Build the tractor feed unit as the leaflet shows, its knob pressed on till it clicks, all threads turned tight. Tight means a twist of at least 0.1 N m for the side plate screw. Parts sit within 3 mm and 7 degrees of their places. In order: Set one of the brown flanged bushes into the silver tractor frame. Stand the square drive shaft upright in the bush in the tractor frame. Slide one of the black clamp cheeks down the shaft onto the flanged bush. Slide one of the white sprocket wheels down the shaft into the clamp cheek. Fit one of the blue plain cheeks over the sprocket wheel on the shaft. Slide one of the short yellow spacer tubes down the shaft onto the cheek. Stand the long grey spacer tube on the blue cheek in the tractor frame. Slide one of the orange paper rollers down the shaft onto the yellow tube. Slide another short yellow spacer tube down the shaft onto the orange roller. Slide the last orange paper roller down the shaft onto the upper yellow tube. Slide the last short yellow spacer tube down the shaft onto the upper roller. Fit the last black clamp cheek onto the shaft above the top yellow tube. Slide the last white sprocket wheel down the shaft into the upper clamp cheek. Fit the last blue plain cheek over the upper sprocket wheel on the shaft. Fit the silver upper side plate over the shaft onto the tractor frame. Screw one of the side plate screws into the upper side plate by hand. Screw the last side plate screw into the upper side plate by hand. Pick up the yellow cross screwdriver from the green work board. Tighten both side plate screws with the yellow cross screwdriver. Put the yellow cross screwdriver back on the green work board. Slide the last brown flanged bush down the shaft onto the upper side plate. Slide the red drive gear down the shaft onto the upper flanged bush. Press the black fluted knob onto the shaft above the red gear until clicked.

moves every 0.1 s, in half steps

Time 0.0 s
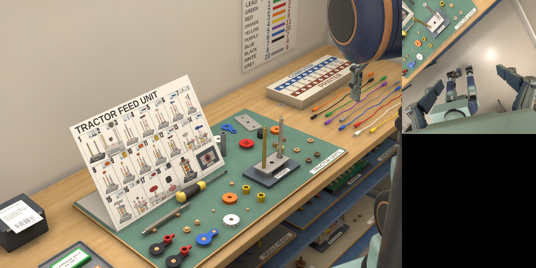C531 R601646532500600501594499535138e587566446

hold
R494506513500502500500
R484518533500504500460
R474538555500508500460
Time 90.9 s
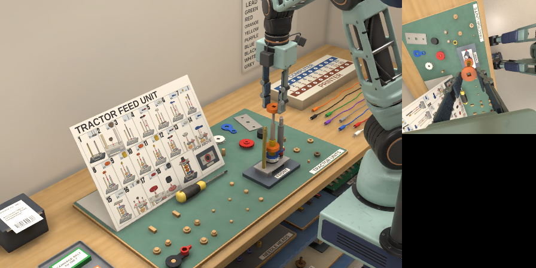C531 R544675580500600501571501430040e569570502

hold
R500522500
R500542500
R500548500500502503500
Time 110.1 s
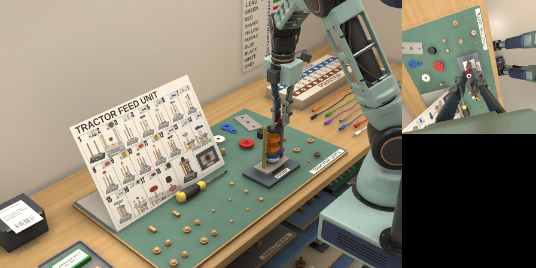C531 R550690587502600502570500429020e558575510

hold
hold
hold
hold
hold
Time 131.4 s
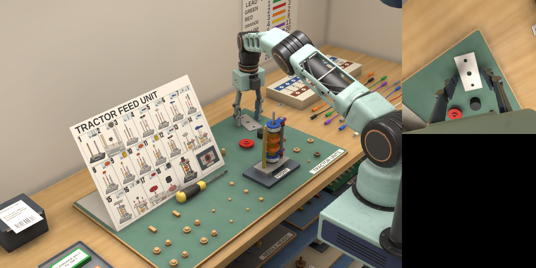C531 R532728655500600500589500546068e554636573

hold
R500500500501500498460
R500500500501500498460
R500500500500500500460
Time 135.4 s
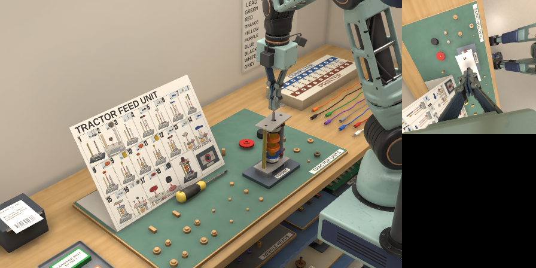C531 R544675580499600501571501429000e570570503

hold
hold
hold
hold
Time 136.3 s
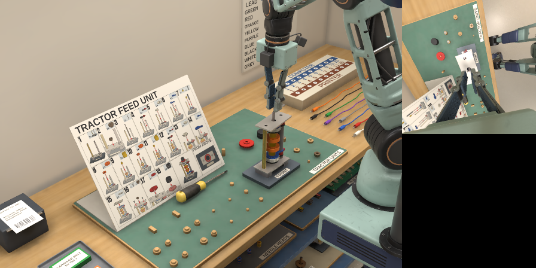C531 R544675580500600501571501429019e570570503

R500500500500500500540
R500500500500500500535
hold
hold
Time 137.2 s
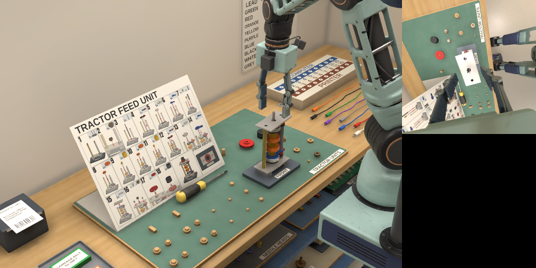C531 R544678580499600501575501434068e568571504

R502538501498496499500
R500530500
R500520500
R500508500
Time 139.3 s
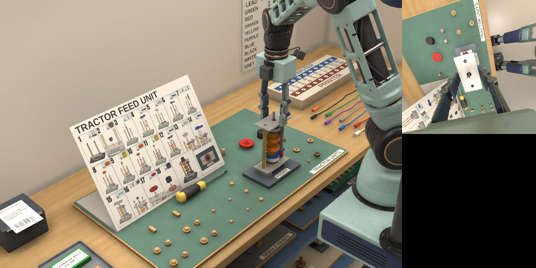C531 R544685580500600501571500429053e563572505

R500506500
R500506500
hold
hold
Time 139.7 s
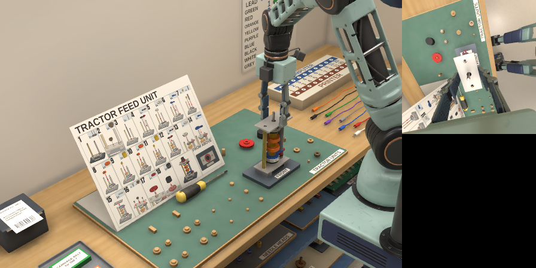C531 R544686580500600501571501429053e563573505

hold
R499502502
hold
hold
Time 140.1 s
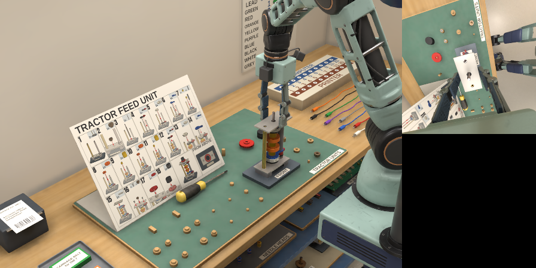C531 R544686580500600500571500429053e563573505

R498502499
hold
R500502497
hold
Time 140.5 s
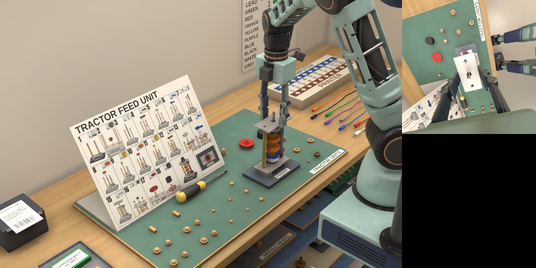C531 R544686580500600501571501429053e563573505

R501504498
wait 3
R500502497
hold
hold
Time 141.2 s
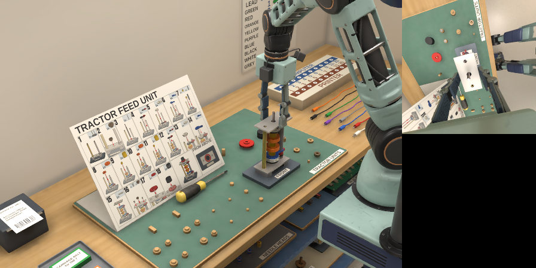C531 R544686580500600501571501429053e563573505

R503502497
R504502498
R503502500
R502504501
R502506501
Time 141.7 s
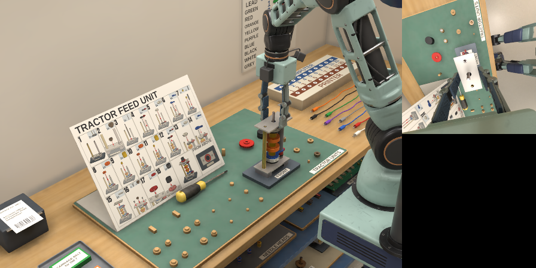C531 R544686580499600500571501429053e563573506

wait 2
R503504500
hold
R502502501
R500502503
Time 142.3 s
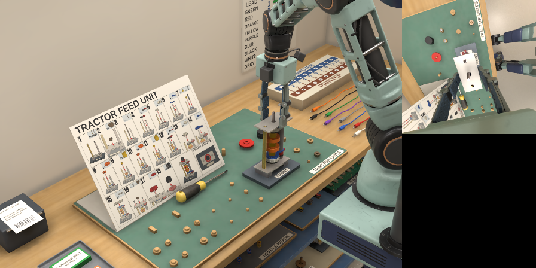C531 R544686580500600500571500429053e563573506

hold
R497504503
R497504500
R497506500
R500506500
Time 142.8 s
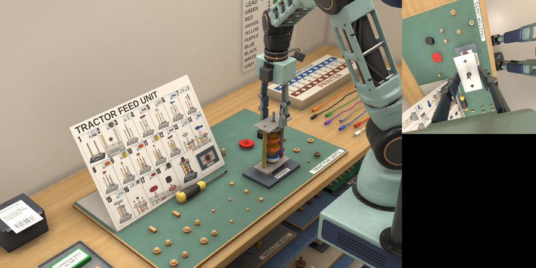C531 R544686580500600500571500429053e562573506

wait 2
R499504502
hold
R497502500
R498502499
R500502497
hold
R501504498
R501506498500500500500
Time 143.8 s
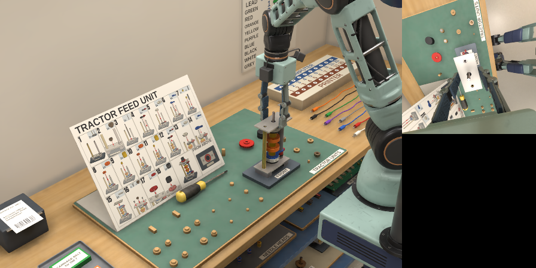C531 R544686580500600501571501429053e563573506

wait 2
R501504498
R500502500500500500512
hold
R500500500
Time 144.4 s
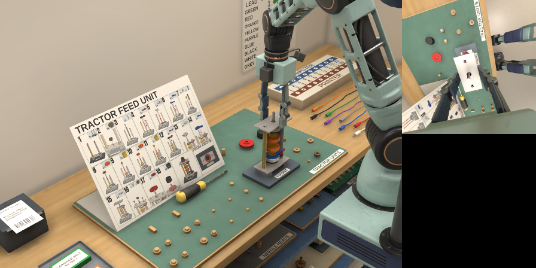C531 R544686580499600501571501429053e563573505

hold
hold
hold
hold
hold
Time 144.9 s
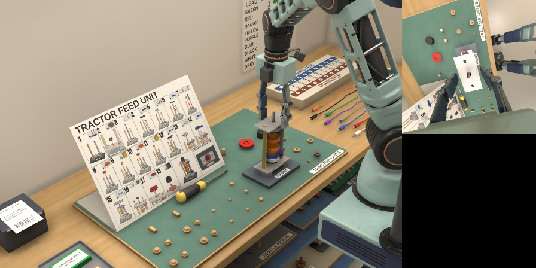C531 R544686580500600501571501429065e563573505

R501480508500490500500
R503462521500474500500
R509468547500454500500
R514486573500436500460
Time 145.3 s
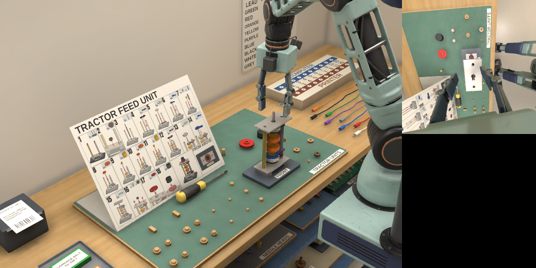C531 R545680587500600501587501450065e565572508

R517516588500420500460
R518538589499406502460
R515558581500400500460e475540584
R513572571502396501500e484540581
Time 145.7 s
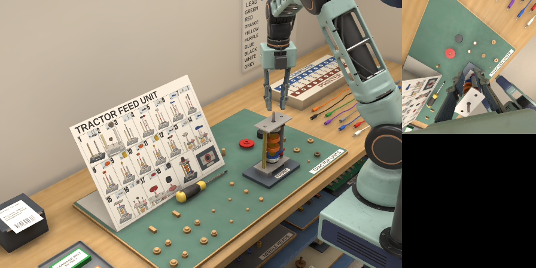C531 R549690606500600499598500519022e559579526

R510586556502394501500e493538576
R509592545503398503500e501538569
R507598532503404503500
R505600522502412501500
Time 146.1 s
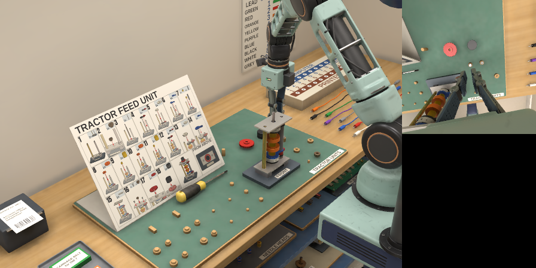C531 R551710615500600499560501580015e558589542

R501584511502434501500
R499562504502458501500
R498532499503480500500
hold
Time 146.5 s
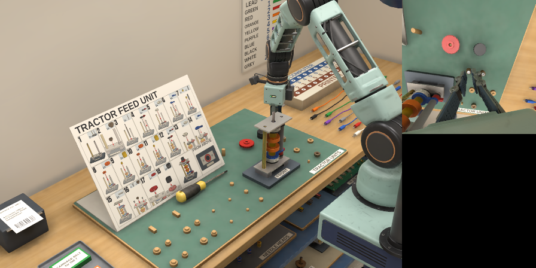C531 R551721616500600500535500594015e559594550

hold
hold
R501514498500498500500
R503526497
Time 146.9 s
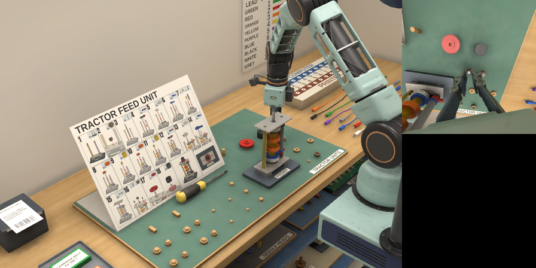C531 R551723616500600500535500594015e558594550

R501526498
R500516500
R500508500
hold
hold
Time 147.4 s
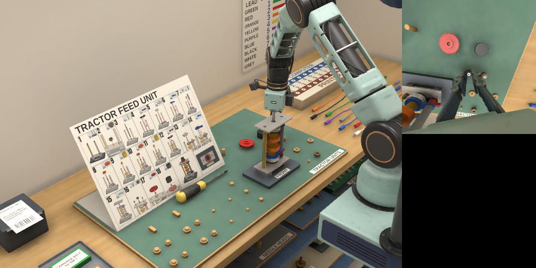C531 R551726616500600500535500594015e558596552

R500502500500500500484
hold
R500502500
hold
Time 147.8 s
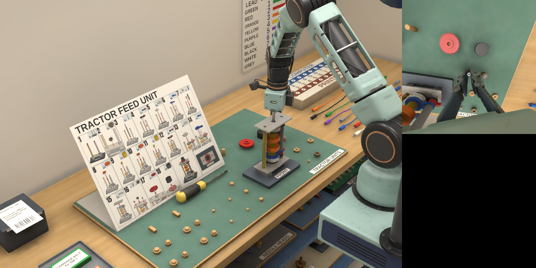C531 R551725616500600500535500594009e558596551

hold
hold
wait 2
R500480500500494500500
R500452497500484500500
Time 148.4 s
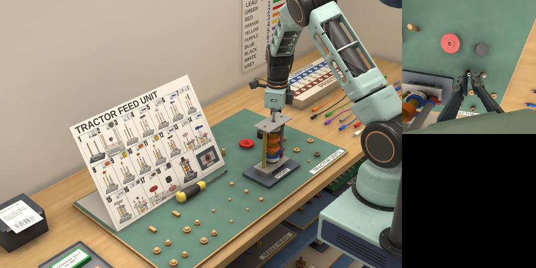C531 R551723616500600500531500595009e559595551

R501422490500462500500
R500408482500438500500
R501406472500422500500e539446452
R500406463498410499500
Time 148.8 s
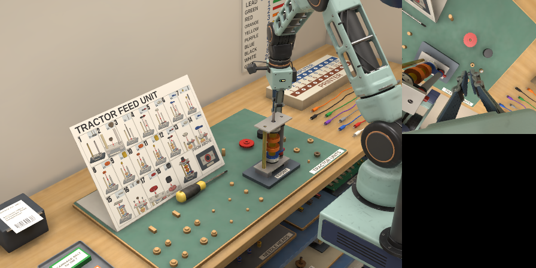C531 R551703611500600501483499599009e566584541

R499414452498406499500
R500416448500404500500
R500424442500408500500
R499428436498410499500
